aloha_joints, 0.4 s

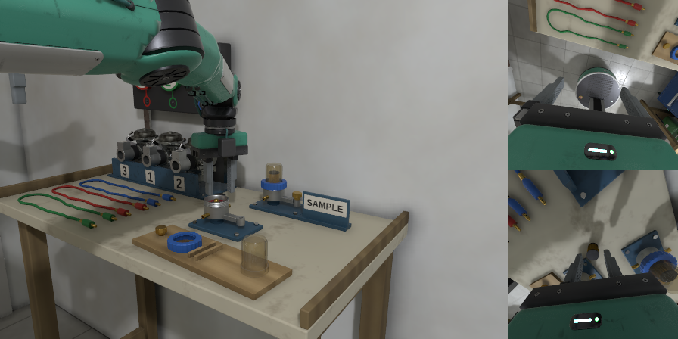R joints 90 5 -112 35 -71 78 -33, 801 -114 52, -1 0 -100, 87 -49 -1, 40. L joints 101 41 -85 112 -77 97 -108, 512 157 253, -1 -1 -100, 0 -100 1, 110. Torso joints 549. Camera 139 -613 296, 82 51 -24, 53 -85 0
[1.763, 0.724, -1.491, 1.963, -1.351, 1.701, -1.881, 1.00, 1.567, 0.092, -1.958, 0.616, -1.246, 1.355, -0.577, 0.37, 0.549]

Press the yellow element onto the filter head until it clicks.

[1.763, 0.724, -1.491, 1.963, -1.351, 1.700, -1.881, 1.00, 1.537, 0.081, -1.962, 0.593, -1.256, 1.331, -0.585, 0.37, 0.549]
